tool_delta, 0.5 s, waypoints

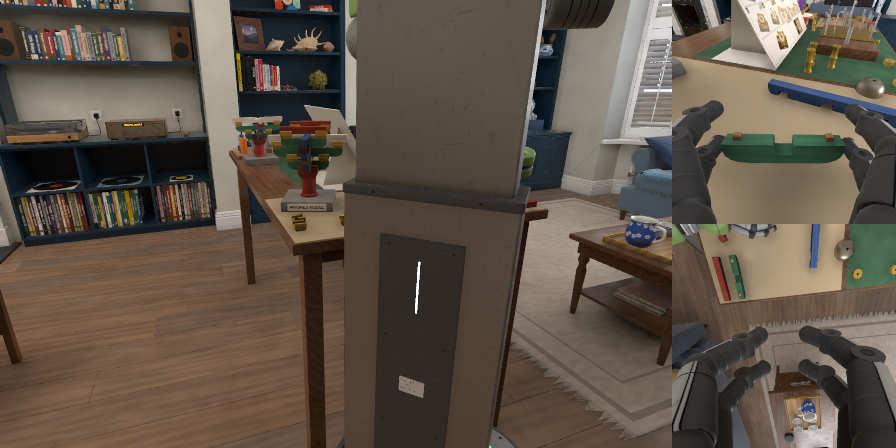R 529 -9 1291, 0 100 0, -26 0 97, 28, tips 18 -22 147, 18 22 146, -18 22 146, -18 -22 146. L 312 272 1187, -56 35 75, 80 0 60, 112, tips 18 64 147, 18 -64 147, -18 -66 146, -18 66 146. Base. Camera 1158, 0 33 94, 100 1 0

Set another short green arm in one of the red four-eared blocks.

R500500500500500500501t500499500i500500501m500501500r500500500 L475500510500505500501i500500500m500514503r500487502 B500500500
